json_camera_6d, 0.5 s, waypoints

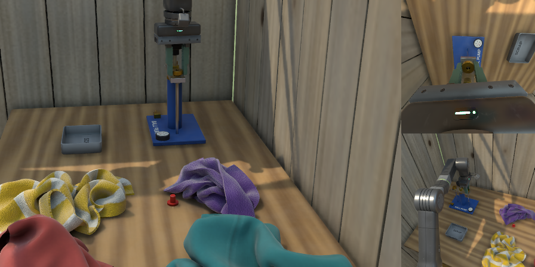R -60 -164 1463, -2 93 36, -96 9 -28, 27. Base. Camera 575, 2 -93 -37
{"arm": {"position": [-0.060, -0.164, 1.463], "rotation": [0.292, 0.350, -0.890, -0.956, 0.088, -0.279], "gripper": 0.027}, "base": [0.000, 0.000, 0.000]}

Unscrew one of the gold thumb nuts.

{"arm": {"position": [-0.061, -0.164, 1.463], "rotation": [0.845, 0.205, -0.494, -0.535, 0.296, -0.792], "gripper": 0.042}, "base": [0.000, 0.000, 0.000]}
